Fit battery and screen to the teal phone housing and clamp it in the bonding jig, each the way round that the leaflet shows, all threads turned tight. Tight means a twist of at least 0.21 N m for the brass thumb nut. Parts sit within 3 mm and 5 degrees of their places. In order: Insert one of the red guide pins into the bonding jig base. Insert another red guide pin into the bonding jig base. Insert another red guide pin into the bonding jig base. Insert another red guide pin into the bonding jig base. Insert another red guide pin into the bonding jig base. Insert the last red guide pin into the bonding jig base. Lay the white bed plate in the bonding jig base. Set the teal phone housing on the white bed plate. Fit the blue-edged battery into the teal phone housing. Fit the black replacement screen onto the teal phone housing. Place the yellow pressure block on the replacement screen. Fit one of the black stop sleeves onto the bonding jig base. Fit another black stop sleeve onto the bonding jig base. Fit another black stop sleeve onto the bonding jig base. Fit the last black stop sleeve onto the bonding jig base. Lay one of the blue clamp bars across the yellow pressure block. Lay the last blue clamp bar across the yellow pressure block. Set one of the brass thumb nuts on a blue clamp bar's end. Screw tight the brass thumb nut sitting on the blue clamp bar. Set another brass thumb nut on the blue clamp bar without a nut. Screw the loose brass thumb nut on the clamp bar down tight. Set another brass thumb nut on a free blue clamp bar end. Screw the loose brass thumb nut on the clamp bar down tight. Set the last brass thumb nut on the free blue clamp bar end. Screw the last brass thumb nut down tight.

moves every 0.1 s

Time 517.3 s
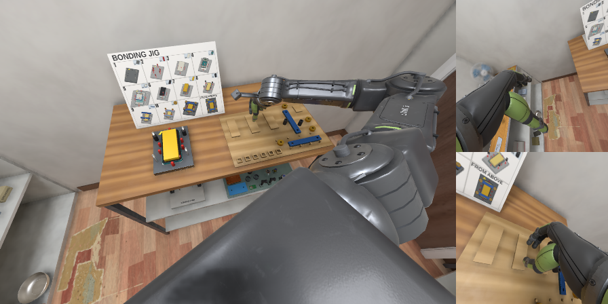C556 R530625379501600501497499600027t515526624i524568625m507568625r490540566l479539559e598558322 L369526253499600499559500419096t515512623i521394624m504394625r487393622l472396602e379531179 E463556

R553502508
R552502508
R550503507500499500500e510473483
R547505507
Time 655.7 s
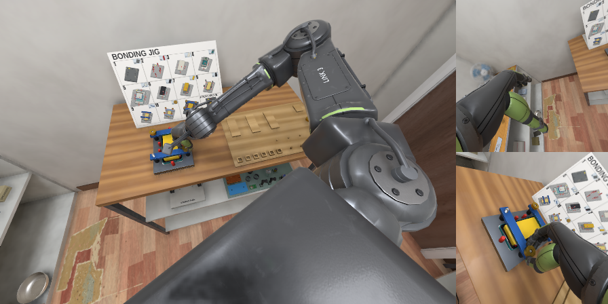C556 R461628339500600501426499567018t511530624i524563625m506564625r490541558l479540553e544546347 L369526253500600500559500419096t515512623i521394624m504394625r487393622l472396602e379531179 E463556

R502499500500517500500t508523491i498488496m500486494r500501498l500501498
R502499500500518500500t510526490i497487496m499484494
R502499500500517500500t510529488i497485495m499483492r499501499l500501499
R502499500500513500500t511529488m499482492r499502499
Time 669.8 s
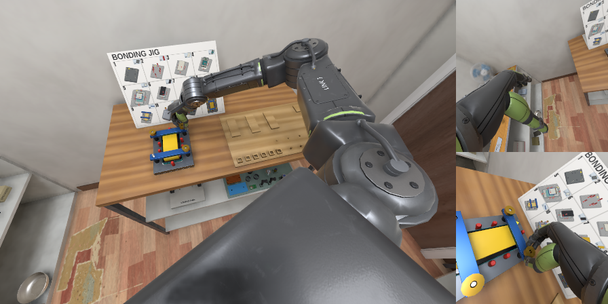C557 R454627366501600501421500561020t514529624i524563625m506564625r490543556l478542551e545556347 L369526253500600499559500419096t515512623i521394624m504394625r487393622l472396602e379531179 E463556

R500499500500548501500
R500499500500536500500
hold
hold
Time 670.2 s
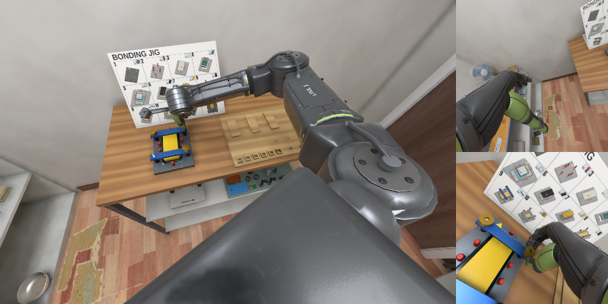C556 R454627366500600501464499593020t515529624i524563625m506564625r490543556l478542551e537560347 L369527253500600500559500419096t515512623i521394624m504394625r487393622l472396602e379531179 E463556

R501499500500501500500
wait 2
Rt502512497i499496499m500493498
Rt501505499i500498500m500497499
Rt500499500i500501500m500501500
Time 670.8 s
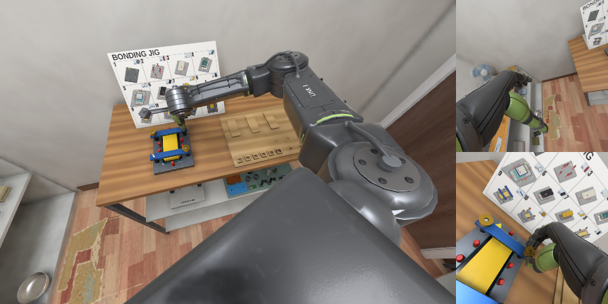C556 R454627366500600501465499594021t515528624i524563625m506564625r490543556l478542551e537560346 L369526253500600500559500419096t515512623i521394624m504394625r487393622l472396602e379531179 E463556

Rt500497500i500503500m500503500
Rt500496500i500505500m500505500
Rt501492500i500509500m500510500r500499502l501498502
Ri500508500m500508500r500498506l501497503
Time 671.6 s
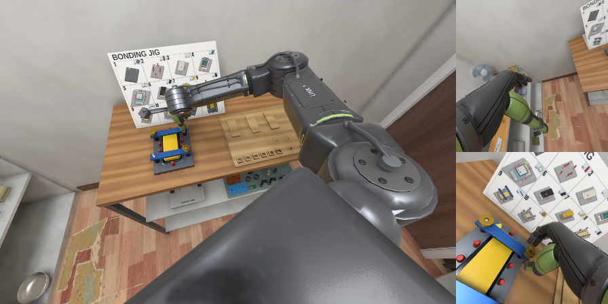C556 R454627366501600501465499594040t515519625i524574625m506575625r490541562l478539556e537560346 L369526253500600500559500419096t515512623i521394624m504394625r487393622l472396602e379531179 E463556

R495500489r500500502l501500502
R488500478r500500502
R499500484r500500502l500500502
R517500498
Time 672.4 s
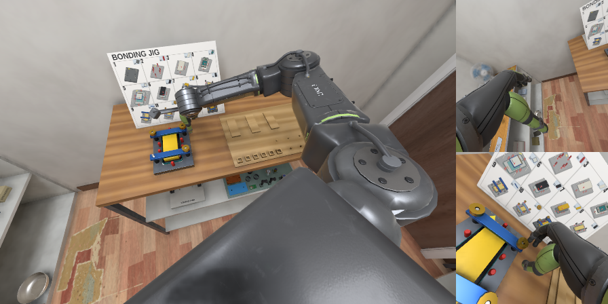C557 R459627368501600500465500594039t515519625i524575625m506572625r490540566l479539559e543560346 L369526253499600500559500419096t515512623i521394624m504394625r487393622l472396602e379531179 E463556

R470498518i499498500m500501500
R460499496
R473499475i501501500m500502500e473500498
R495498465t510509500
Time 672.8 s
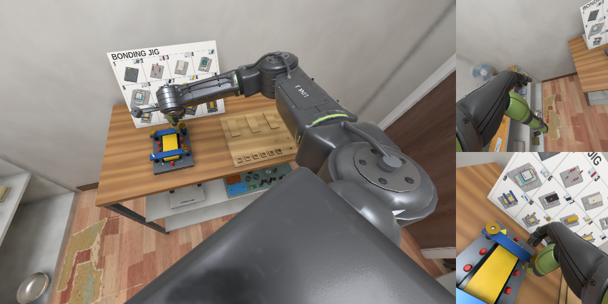C557 R448627365501600500465500594041t514518625i524574625m506574625r490540566l479539559e531560346 L369526253500600499559500419096t515512623i521394624m504394625r487393622l472396602e380531179 E463556

R518499476t503504500
R528498496t501501500
R533500510
R534502514m498491499
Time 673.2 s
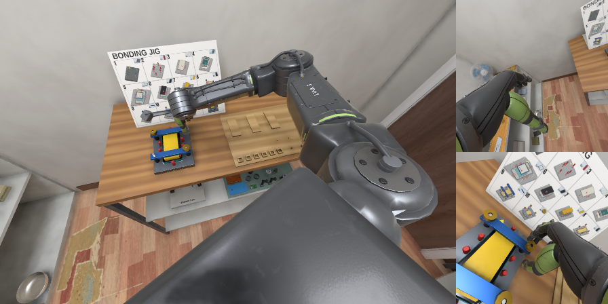C557 R458626363500600501465499594045t516520625i526581626m507578626r490540566l479539559e540560346 L369526253500600499559500419096t515512623i521394624m504394625r487393622l472396602e380531179 E463556

R517501520m499491499
R492500528i498492499m500498500e489498500
R470499517i499498500e468499499
R460499496e460502497
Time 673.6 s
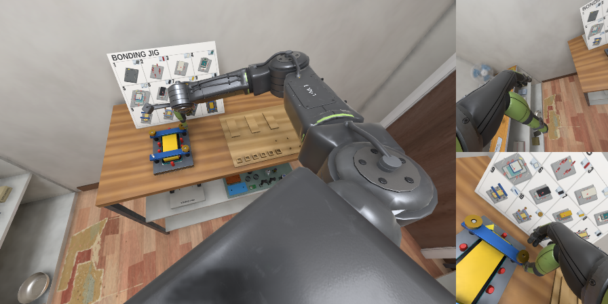C556 R453628371502600500465501594045t508514624i524574625m506573625r490540566l479539559e537561346 L369527253499600500559500419096t515512623i521394624m504394625r487393622l472396602e379532179 E463556

R473499475m500501500e475502498
R495498465t509509500
R517499476t502504500
R528499496t500501500
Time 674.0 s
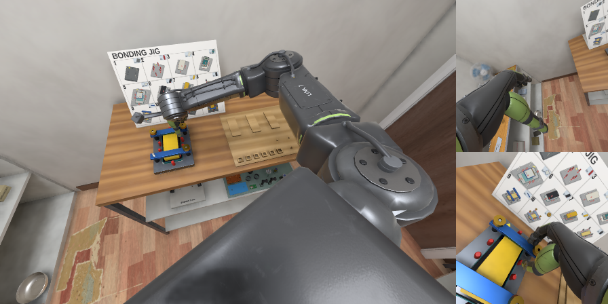C556 R452626361500600501465499594042t516520624i524574626m508579626r490540566l479539559e534560346 L369526253500600500559500419096t515512623i521394624m504394625r487393622l472396602e380531180 E463556

R533501509
R534502513m498492499
R517501520m499491498e511497500
R492500528i498492499m500498500e488497500
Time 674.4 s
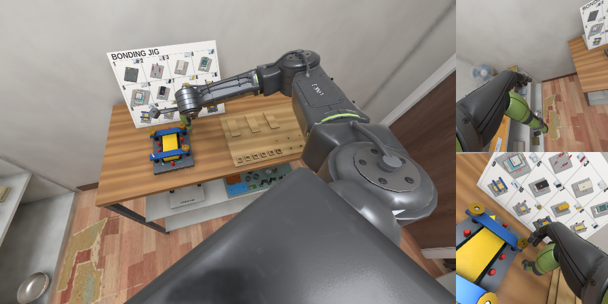C557 R459627368501600500465500594039t515520625i524575626m506573625r490540566l479539559e543560346 L369526253499600500559500419096t515512623i521394624m504394625r487393622l472396602e379531179 E463556

R469498517i500498500e468501499
R460500496e460504497
R473499475i500501500m500501500e475501498
R495498466t509509500i500501500
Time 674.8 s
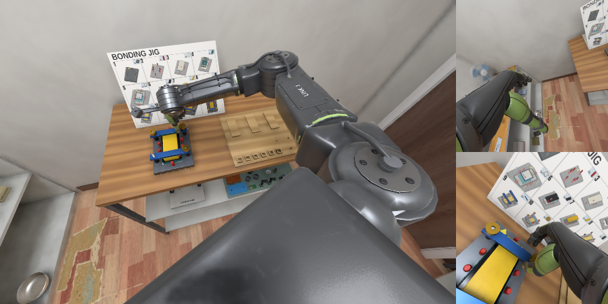C557 R448627365501600500465500594041t514518625i524574626m507574625r490540566l479539559e531560346 L369526253500600499559500419096t515512623i521394624m504394625r487393622l472396602e380531179 E463556

R517500476
R528498496t501501500
R533500509
R534502513m498492498
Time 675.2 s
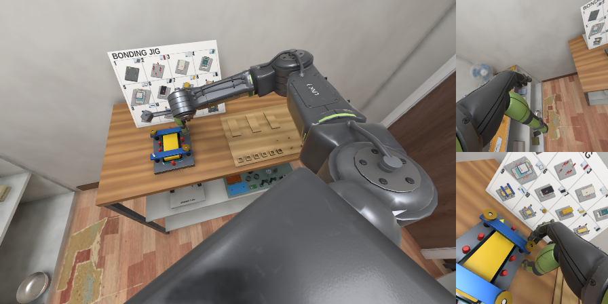C557 R458627363500600501465499594045t516520624i525581626m507577626r490540566l479539559e540559346 L369526253500600499559500419096t515512623i521394624m504394625r487393622l472396602e380531179 E463556

R516501520t499500500m499491498
R492500528i498492499m500498500e488498500
R470499517i500498500e468499499
R460499496e460502497
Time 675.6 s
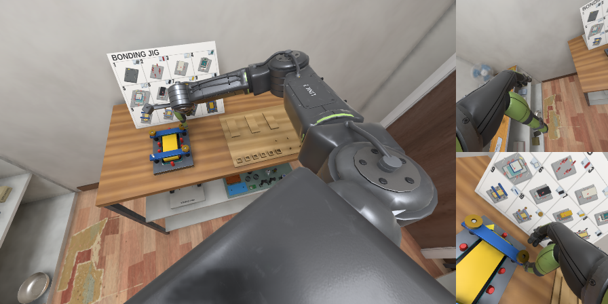C556 R453628371502600500465501594044t507515624i523574625m507574625r490540566l479539559e536560346 L369526253499600500559500419096t515512623i521394624m504394625r487393622l472396602e379531179 E463556

R473499475m500501500e473504497
R495498465t511509500e493503499
R517500476t503503500e514499502
R528499496
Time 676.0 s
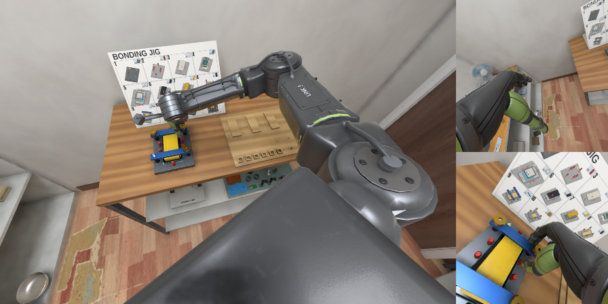C556 R451628361501600501465500594040t516519624i524574626m507575626r490540566l479539559e534560346 L369527253500600500559500419096t515512623i521394624m504394625r487393622l472396602e380531179 E463556

R533499510
R534501514m498492499
R517501520m498491498
R492500527i498493499m499498500
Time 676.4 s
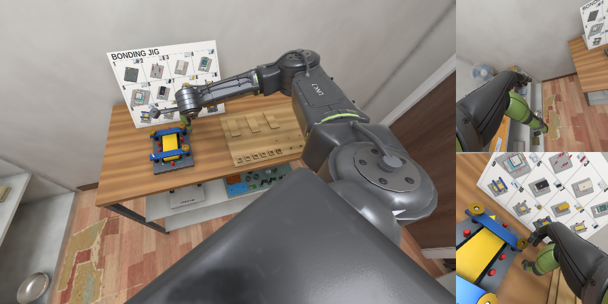C557 R459627368501600500465500594040t516519625i524575626m506573625r490540566l479539559e543559346 L369526253499600500559500419096t515512623i521394624m504394625r487393622l472396602e379531179 E463556

R470499517e468501499
R460499497i500500499m501501500e459501497
R479499485i500501500m501501500e479501498
R508498485t509510500e508499501
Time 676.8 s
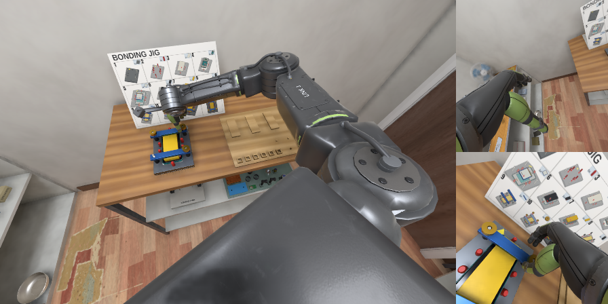C556 R449628368501600500465500594043t513516625i524574625m506574625r490540566l479539559e532561346 L369527253500600499559500419096t515512623i521394624m504394625r487393622l472396602e379531179 E463556

R521500491t502504500
Rt500501500
R504499499
hold
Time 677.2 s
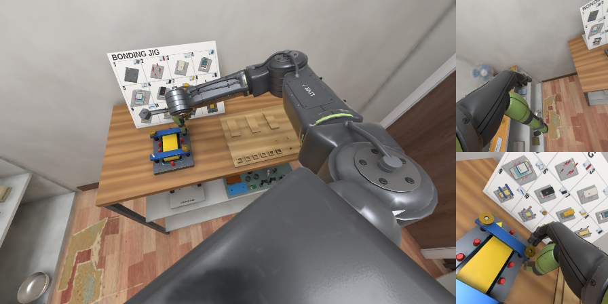C557 R454628366501600500465500594040t515520625i523574625m507574625r490540566l479539559e536560346 L369526253499600500559500419096t515512623i521394624m504394625r487393622l472396602e379531179 E463556

hold
hold
hold
R503499500
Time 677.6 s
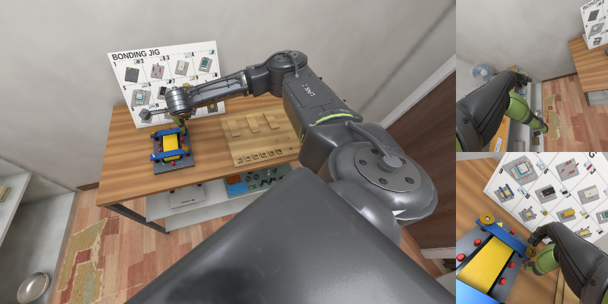C556 R454628366501600500465500594040t515520625i523574625m507574625r490540566l479539559e536560346 L369526253500600500559500419096t515512623i521394624m504394625r487393622l472396602e379531179 E463556

hold
R502499500
hold
hold
R494499488
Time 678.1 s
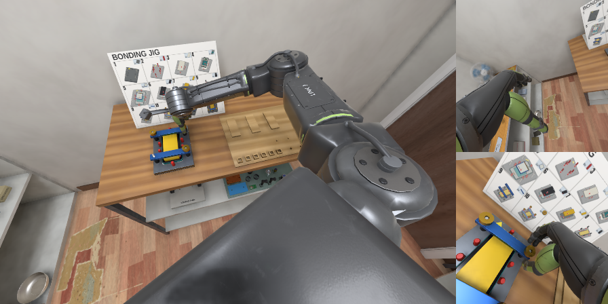C557 R454628366501600500465500594040t515520625i523574625m507574625r490540566l479539559e537560346 L369526253500600500559500419096t515512623i521394624m504394625r487393622l472396602e379531179 E463556

R489499479
R501499487500498500500
R520499500500497500500
R532500509500498500500m499493499
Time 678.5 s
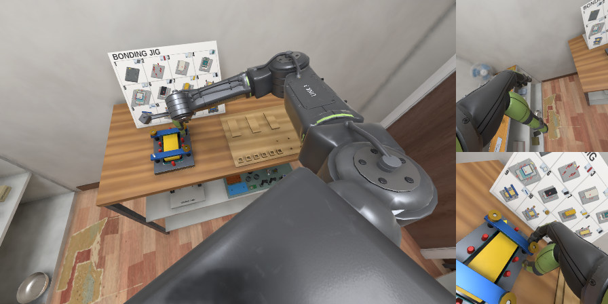C557 R456628362500600501462499593045t515520625i525578626m508582627r490540566l479539559e538560346 L369527253500600499559500419096t515512623i521394624m504394625r487393622l472396602e380531179 E463556

R531500514500498500500m498489498e529494501
R512501522499498499500i498493499
R486499527499497500500i499494500m500499500
R466498512500497500500i500499500m500502500
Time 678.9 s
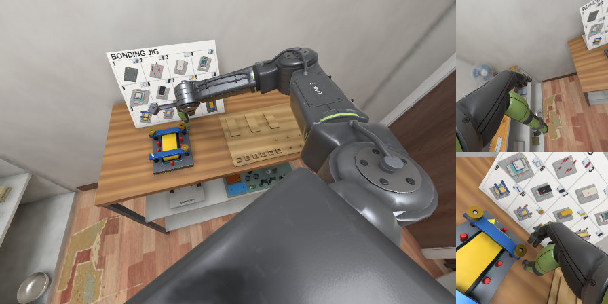C556 R456627372501600500459500591039t515519625i523574625m506572625r490540566l479539559e541558347 L369525253499600500559500419096t515512623i521394624m504394625r487393622l472396602e379531180 E463556

R461500490
R479499471501497501500e480502498
R502498465501497501500t509509500e502499500
R523499481500498500500t502503500e521497502
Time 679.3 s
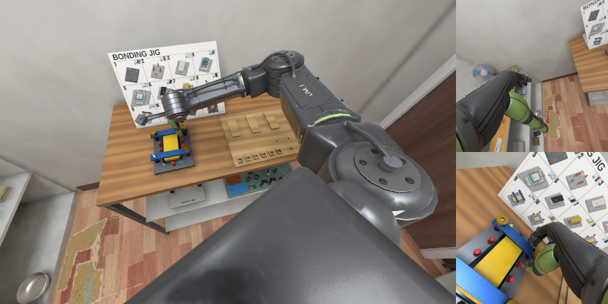C556 R450628362501600501456500590040t515519625i523574625m506574625r490540566l479539559e535560346 L369527253500600500559500419096t515512623i521394624m504394625r487393622l472396602e380531179 E463556

R530500502500498500500e527499501
R533500514500498500500e531498500
R529501517499498500500m498490499e527495500
R510502523499498499500i498493499
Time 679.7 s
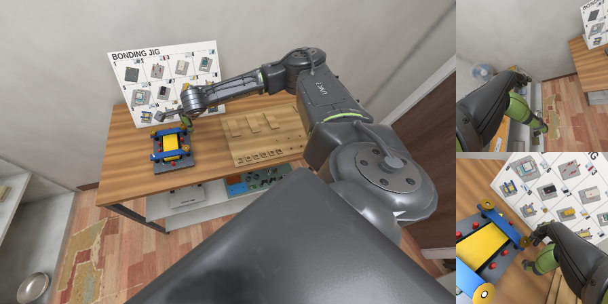C557 R461628365501600501453500588042t515520625i524579626m506575625r490540566l479539559e546558346 L369526253500600499559500419096t515512623i521394624m504394625r487393622l472396602e380531179 E463556

R483498525500497500500i499494500m500499500
R465497509500497500500i500499500
R463500486500498500500
R482499468500498501500t504502500
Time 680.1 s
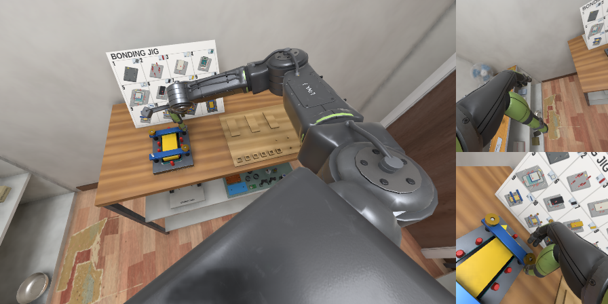C557 R448628367501600500448501586044t511515625i524574625m506574625r490540566l479539559e536559346 L369525253499600499559500419096t515512623i521394624m504394625r487393622l472396602e379531180 E463556

R505498465501497501500t509508500m500501500e505499500
R524499483t502503500e521496501
R529499505500498500500e528495501
R532501518500498499500t499500500m499496499
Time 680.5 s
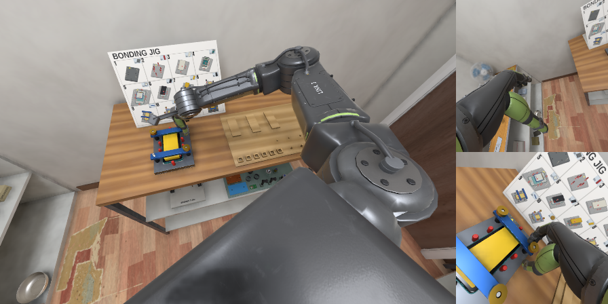C556 R457627363500600501445499583045t516520625i525578626m507582626r490540566l479539559e543558347 L369526253500600500559500419096t515512623i521394624m504394625r487393622l472396602e380531179 E463556

R527501520499498499500m499490498
R507501524499498499500
R481499523500498500500i499494500m500499500
R464499505500497500500i500499500e465499501
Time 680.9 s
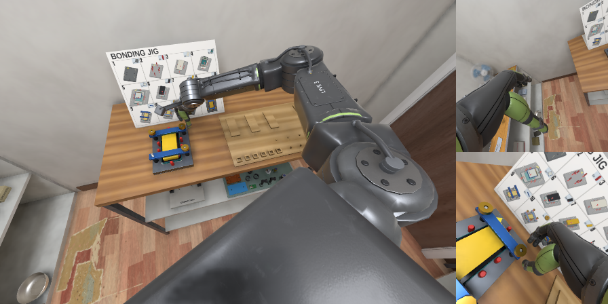C557 R454627372501600500442500582039t515520625i524574626m506574625r490540566l479539559e543557347 L369525253499600500559500419096t515512623i521394624m504394625r487393622l472396602e379531180 E463556

R465499484500497500500
R490498481501497501500
R515498489501498501500t509509500
R521500497t503504500
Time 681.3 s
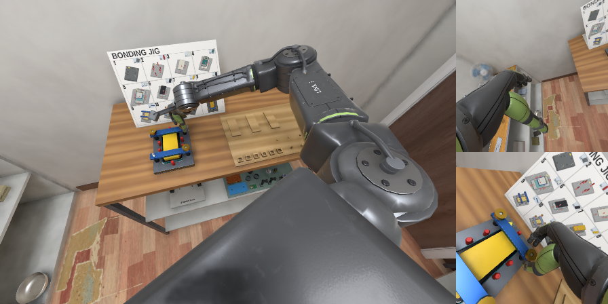C556 R454628366501600501439500579040t515519624i524574625m506574625r490540566l479539559e541557347 L369526253500600500559500419096t515512623i521394624m504394625r487393622l472396602e380531180 E463556

R511499499t501501500
hold
hold
Rt499506500i500494500m500494500
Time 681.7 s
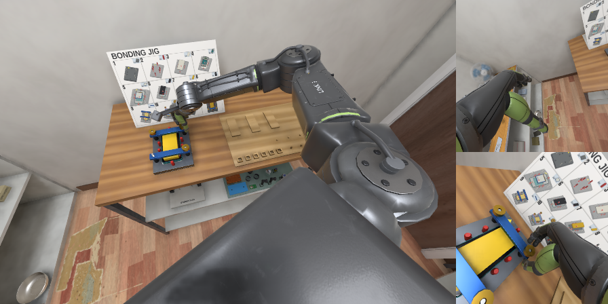C557 R454628366501600500439500579039t515520624i524574625m506574625r490540566l479539559e543557347 L369525253500600499559500419096t515512623i521394624m504394625r487393622l472396602e379531180 E463556

Rt499512500i500488500m500488500
Rt500512500i500488500m500488500
Ri500492500
Rt501507497i499497498m500497498r500500499
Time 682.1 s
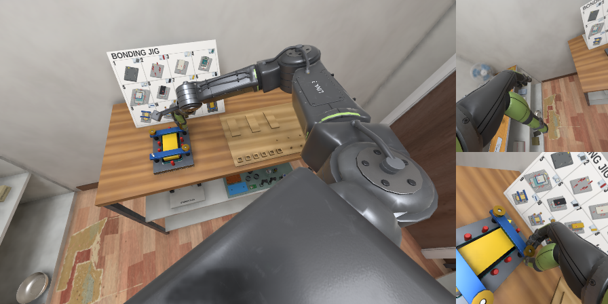C557 R454627366501600501439500579022t515528625i525565626m506565626r490540566l479539559e543557347 L369525253500600499559500419096t515512623i521394624m504394625r487393622l472396602e379531179 E463556

R501499499t502519493i498492496m500492495r500500497l500501498
Rt503530487i497486494m499487493l501500497
Rt503528488r500500497l501501497
Rt503529488i498484495m499485494r500500497l501501498
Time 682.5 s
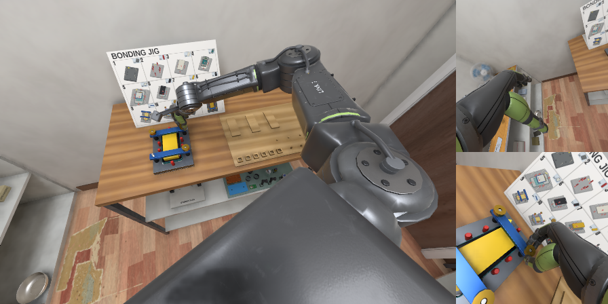C557 R454628366501600500439500579019t515531623i524565625m505565625r490540562l479540556e543557347 L369525253500600499559500419096t515512623i521394624m504394625r487393622l472396602e379531180 E463556

Rl500500498
R501498500500501501500r500500497l500500498
R501498500500510501500i497484495r500500497l500500498
R501498500500520500500
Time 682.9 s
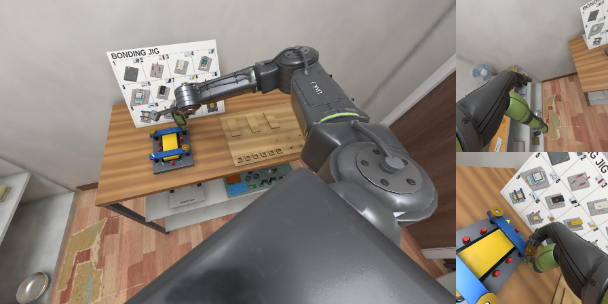C557 R454628366501600500447500585019t515531624i524565625m505564625r491540559l479540554e542558347 L369525253499600500559500419096t515512623i521394624m504394625r487393622l472396602e379531179 E463556

R501498500500524500500r500501498l500501498
R501498500500525500500
R501498500500525500500e478502498
R502498500501525500500r499501499l500501498
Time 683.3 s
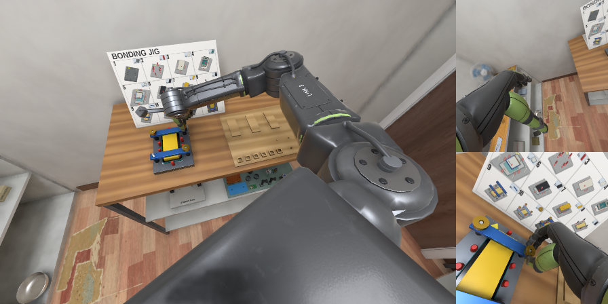C557 R454628366501600500482500598019t514531624i524564625m505564625r491541558l479541552e534560346 L369526253499600500559500419096t515512623i521394624m504394625r487393622l472396602e379531179 E463556

R502499500501525500500
R502498500500525500500
R502498500500525500500r500501499e477504495
R502499500500525500500
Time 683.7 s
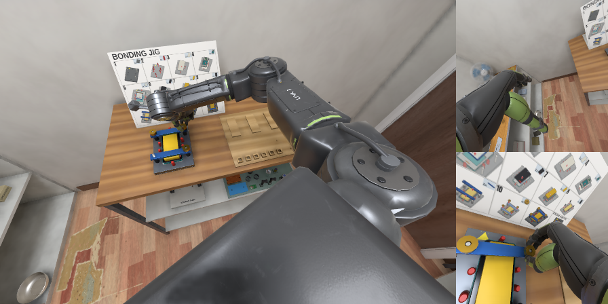C557 R454628366500600501519499598018t513531624i524564625m505564625r490542556l478542551e525563344 L369526253500600500559500419096t515512623i521394624m504394625r487393622l472396602e380531179 E463556

R503499500500525500500
R503498499500525500500
R503499499500525500500e477502493
R503499499499524499500
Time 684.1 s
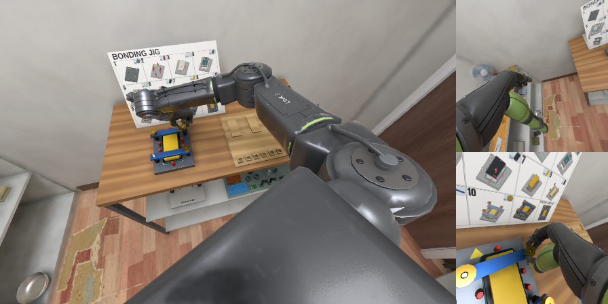C557 R454628366500600501553499585018t511531623i524564625m505565625r490542556l478542551e516564342 L369526253500600499559500419096t515512623i521394624m504394625r487393622l472396602e380531179 E463556

R503498499499519499500
R504499499500512500500t509529488r500501499
R504499498500509500500
R504499498500509500500
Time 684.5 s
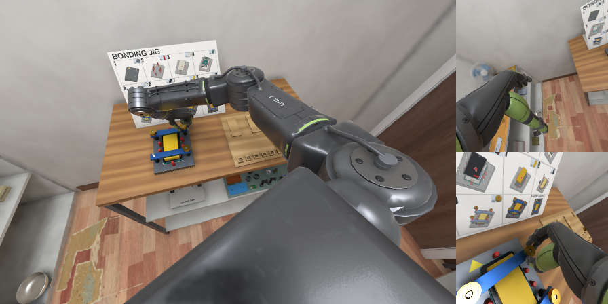C557 R454628366501600501568499573018t511531624i525564625m506564625r490543556l478542551e512565339 L369526253500600499559500419096t515512623i521394624m504394625r487393622l472396602e380531179 E463556

R504499499499509500500
R503499499499508500500
Rt510529488i496484494m500487494
R502499500500501500500m500490496
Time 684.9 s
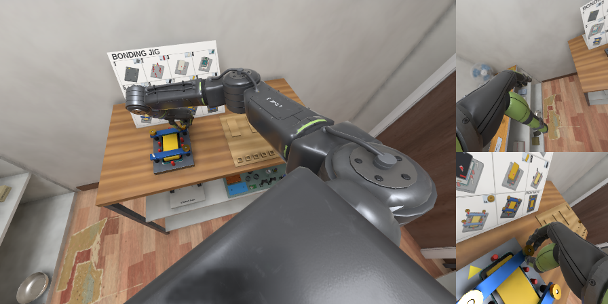C556 R454628366501600500574499567017t512531624i524565625m505561624r490543556l478542551e509566339 L369526253499600500559500419096t515512623i521394624m504394625r487393622l472396602e380531179 E463556

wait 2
Rt507523492i498487496m500493497
Rt503508498i499495499m500498499
Rt500499500i500501500m500501500
Rt500497500i500503500m500503500
R501499500t500496500i500505500m500505500
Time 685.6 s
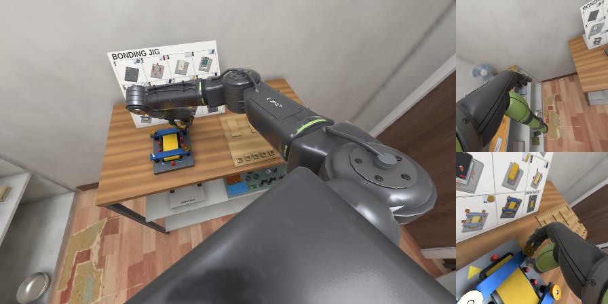C556 R455628366501600500574499567021t512528624i524566626m505562624r490543556l478542551e509566339 L369526253500600500559500419096t515512623i521394624m504394625r487393622l472396602e380531179 E463556

Rt502489500i500511500m500513501r500498504l500498504
Rt503489500i499507500m501510501r500499503l500499503
Rt502493500r500498507l501498506
Rt501499500r500499504l500499503
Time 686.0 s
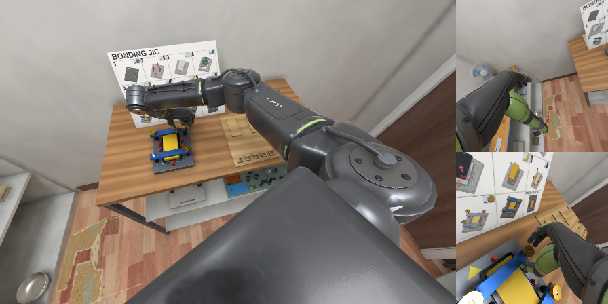C556 R454628366501600500574499567041t514518624i524575626m506573625r490542559l478540553e509566339 L369526253500600499559500419096t515512623i521394624m504394625r487393622l472396602e380531179 E463556

Rl500500502
R501499499500497500500r500500502l500500502
R501499500500481500500
R502499501500463500500r500500502
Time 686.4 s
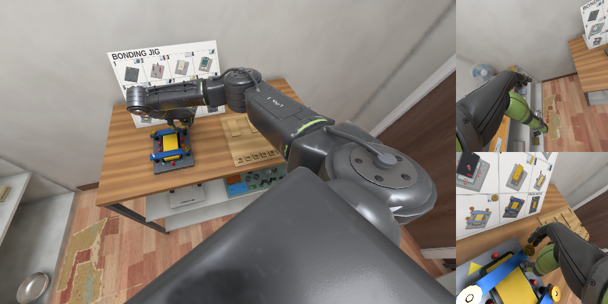C556 R454628366501600500566499575041t515519624i523575626m506574625r490541563l478540557e511566340 L369526253500600500559500419096t515512623i521394624m504394625r487393622l472396602e380531179 E463556

R502498501500455500500r500500502l500500502e536489514
R502499500500454500500
R501499499500454500500r500500502
R501499499499453500500l501500501e538491508
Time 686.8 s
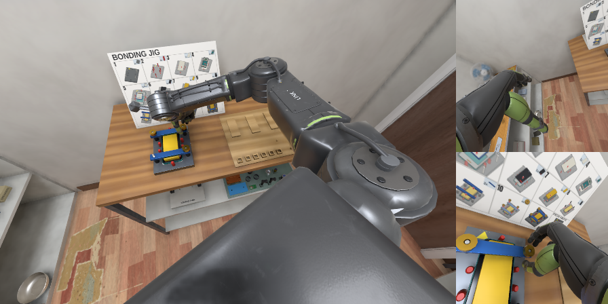C556 R454629366502600501504499600041t515519624i523575626m506574625r490541565l478539559e527562345 L369526253499600500559500419096t515512623i521394624m504394625r487393622l472396602e379531179 E463556

R501498500499453500500
R501499501500454501500e536489504
R501499501500453501500
R502499500499454500500
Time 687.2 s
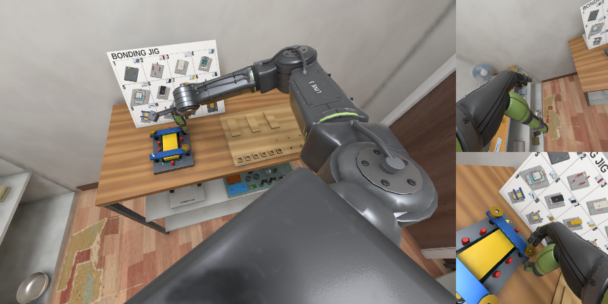C557 R454628366502600501438500578041t515519624i523575626m506574625r490541566l479539560e542557347 L369526253500600499559500419096t515512623i521394624m504394625r487393622l472396602e379531180 E463556

R501498500499460500500e514489500
R501498501499466500500
R500498500499471501500e502491500
R501499501500482501500
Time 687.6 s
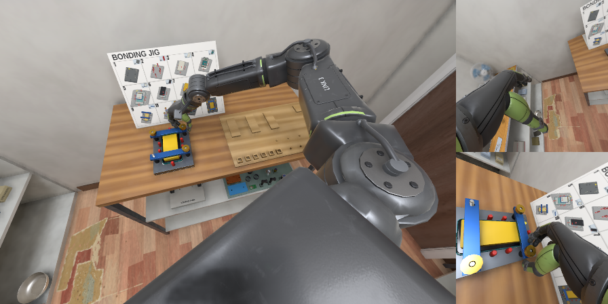C557 R454629366502600500409502540041t515519624i523575626m506574625r490541566l479539560e546554347 L369526253499600499559500419096t515512623i521394624m504394625r487393622l472396602e379531179 E463556

hold
hold
hold
Rt500506500i500494500m500494500
